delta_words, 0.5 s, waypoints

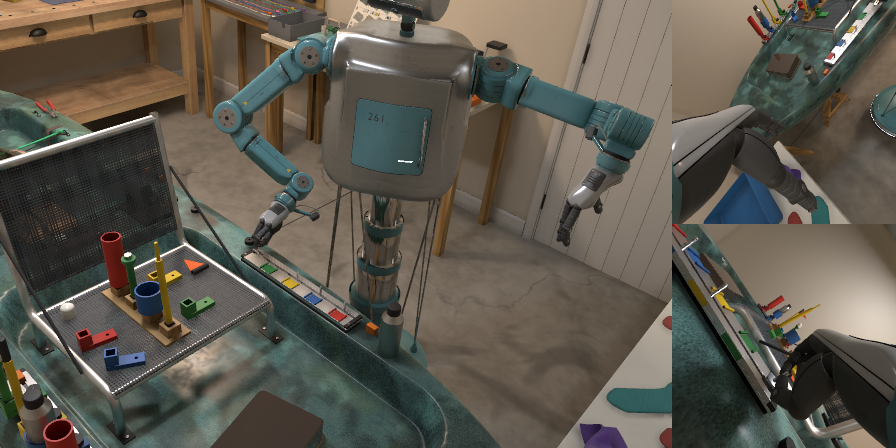R -152 1043 1425, -44 83 -36, -34 -52 -79, 0, tips 18 36 106, 19 53 107, 6 44 63. L 570 711 1119, 25 95 18, 76 -31 57, 96, tips 15 12 123, 21 -106 124, 4 -106 125. Base. Camera 1066, 4 55 83, 100 -6 0

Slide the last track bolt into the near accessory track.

R right 3 down 7 away 3 tipaway 3 tipright 3 open 1t501504498i501497498m500500500
